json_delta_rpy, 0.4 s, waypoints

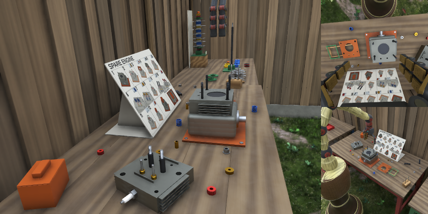R 535 -85 327, 0 -1 -100, 0 100 -1, 132. Base. Camera 425 778 381, 35 -88 -33, -93 -35 -7

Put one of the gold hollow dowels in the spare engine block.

{"arm": {"position": {"x": -1.5, "y": -1.8, "z": 0.7}, "rotation": {"roll": 0.2, "pitch": -0.1, "yaw": 0.0}}, "base": {"forward": 9.3, "left": 5.2, "turn_left": 2.4}}
